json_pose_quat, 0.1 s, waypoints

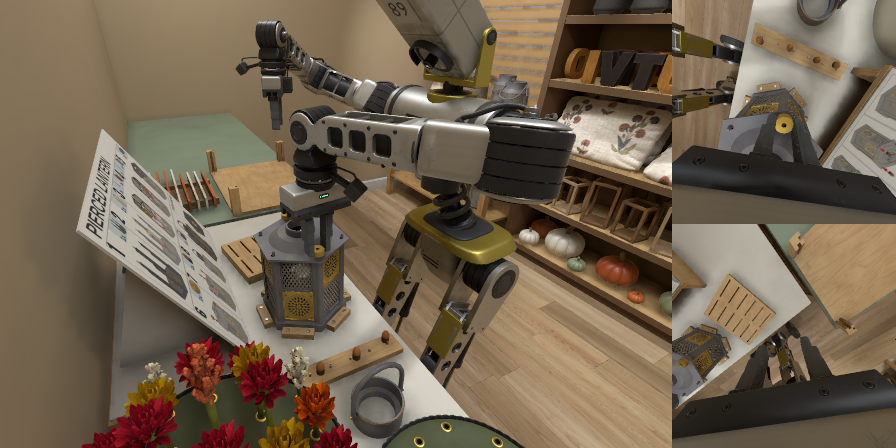R 307 -350 313, 0 1 -100, -48 -88 -1, 45. L 414 94 200, 0 0 -100, 100 9 0, 22. Base. Camera 654 588 546, -43 -76 -48, -87 49 0
{"right": {"position": [0.307, -0.350, 0.313], "rotation": [0.003, -0.969, 0.248, 0.000], "gripper": 0.045}, "left": {"position": [0.414, 0.094, 0.200], "rotation": [0.000, 0.675, 0.738, 0.000], "gripper": 0.022}, "base": [0.000, 0.000, 0.000]}

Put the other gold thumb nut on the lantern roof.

{"right": {"position": [0.308, -0.349, 0.313], "rotation": [0.001, -0.969, 0.246, -0.002]}, "left": {"position": [0.415, 0.095, 0.200], "rotation": [0.000, 0.772, 0.636, 0.001], "gripper": 0.014}, "base": [-0.001, 0.000, 0.000]}
